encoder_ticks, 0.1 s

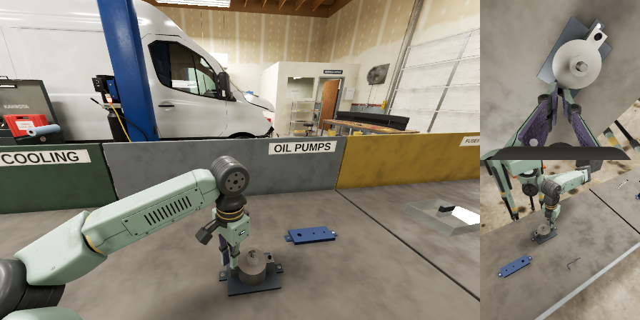R joints -58 103 61 126 61 104 165, 552 -48 71, 0 0 -100, -86 -50 0, 8. Torso joints 575. Base. Camera 248 -16 465, 92 -16 -35, -17 -98 0
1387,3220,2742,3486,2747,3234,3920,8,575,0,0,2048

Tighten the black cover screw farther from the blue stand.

1387,3220,2743,3485,2747,3233,3919,0,575,0,0,2048
